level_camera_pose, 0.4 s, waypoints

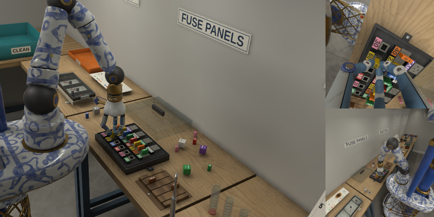R -146 802 1260, 0 100 0, 84 0 53, 5, tips 0 -20 146, 5 2 147, -5 2 147. Base. Camera 874, 3 48 88, 100 -7 0
R463700565500600500584500553005t500500500i500500500m500500500 B500500500

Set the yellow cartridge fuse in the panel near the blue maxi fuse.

R463702565500600500584500554019t500519490i474486478m527486477
